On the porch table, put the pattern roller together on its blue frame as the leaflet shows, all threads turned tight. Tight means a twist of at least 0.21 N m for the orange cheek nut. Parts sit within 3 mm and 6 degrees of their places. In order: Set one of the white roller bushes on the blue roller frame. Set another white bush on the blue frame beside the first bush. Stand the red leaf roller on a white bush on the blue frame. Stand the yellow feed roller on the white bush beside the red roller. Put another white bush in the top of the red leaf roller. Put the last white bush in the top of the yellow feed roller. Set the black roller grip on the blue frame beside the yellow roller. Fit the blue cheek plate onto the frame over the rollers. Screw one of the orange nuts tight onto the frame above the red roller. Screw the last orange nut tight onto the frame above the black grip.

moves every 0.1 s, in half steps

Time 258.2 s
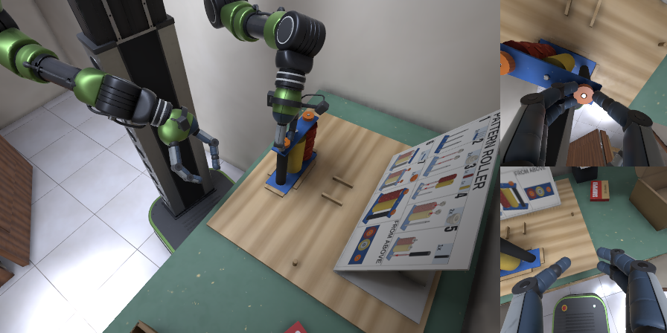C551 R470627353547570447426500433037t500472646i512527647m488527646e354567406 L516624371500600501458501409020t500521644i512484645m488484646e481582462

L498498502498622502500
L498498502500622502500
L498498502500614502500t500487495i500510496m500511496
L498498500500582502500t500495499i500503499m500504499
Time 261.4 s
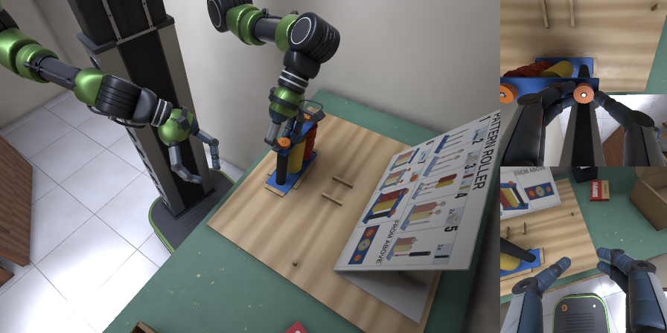C551 R470627353547570447426500433037t500472646i512527647m488527646e354567406 L516624371500600501439501421026t500523644i512480646m488481646e484582456

L500498500498388500500t500499500i500498500m500498500
L502500500498388498500t500499500
L500500500498394498500t500503502i500503501m500502501
L500498500498426498500t500496499i500505499m500504499
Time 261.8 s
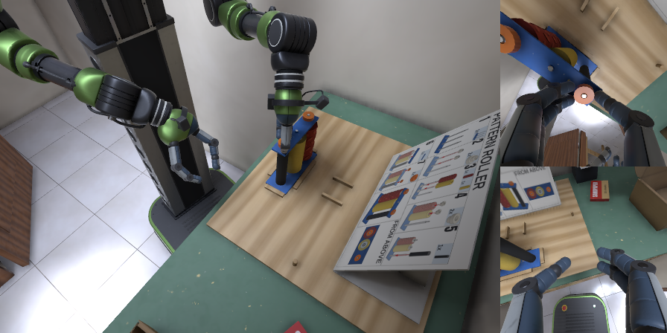C551 R470627353547570447426500433037t500472646i512527647m488527646e354567406 L516624371500600501499501400028t500525645i512480647m488480646e480582464

Lt500485495i500513496m500512496
Lt500473489i500520492m500521492
L500500502500504500500
L498500502500538500500i500519493
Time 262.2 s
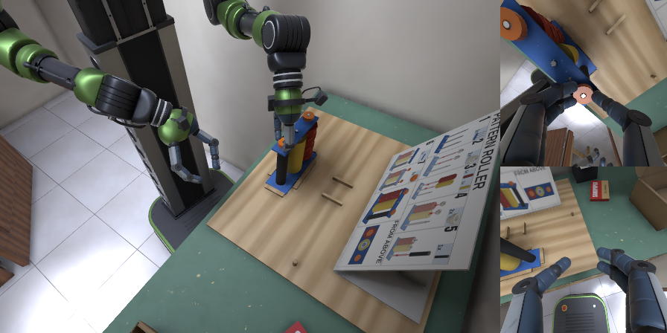C551 R470627353547570447426500433037t500472646i512527647m488527646e354567406 L516624371500600500507500400019t500520644i512483645m488484646e479582466

L498500502500574500500t500479491i500518493m500518493
L498498502500598500500t500480492i500517494m500517494
L498498502498608500500t500481492i500515494m500516494
L498500502498612500500m500515494
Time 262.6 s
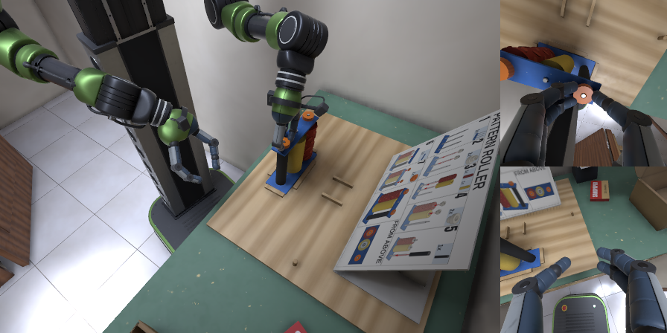C551 R470627353547570447426500433037t500472646i512527647m488527646e354567406 L516624371500600500452501412019t500520644i512483646m488484646e481582461

L498500502498612502500t500482493
L498500502500612502500t500483494i500514495m500514495
L498498502500604502500
L498498502500574502500
